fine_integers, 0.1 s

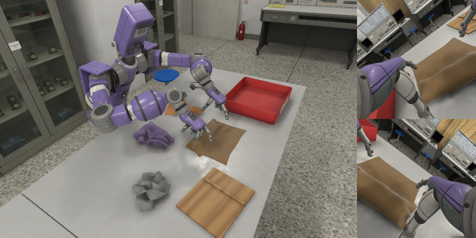R 637 -163 874, 0 0 -100, 100 1 0, 90, tips 21 -30 115, 29 110 121, 5 41 64, -10 38 59. L 633 54 873, 0 0 -100, -100 -1 0, 90, tips 21 30 114, 29 -110 121, 6 -41 64, -10 -38 58. Base. Camera 1009 -853 1543, -45 67 -59, 84 54 -4
63686,-16303,87401,22081,22338,-39,9035,2096,-2992,11503,2897,11019,12113,496,4067,6398,-998,3785,5884,63341,5419,87285,-22337,22061,-3,9022,2137,3003,11449,2867,-10973,12120,551,-4065,6380,-968,-3793,5838,0,0,0

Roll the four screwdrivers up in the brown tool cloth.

63668,-16281,87384,22069,22331,-33,9020,2099,-3017,11488,2892,10933,12114,496,4069,6389,-996,3787,5874,63396,5359,87319,-22334,22055,-13,8951,2174,3030,11463,2842,-10971,12124,548,-4063,6390,-966,-3798,5832,7,4,-3
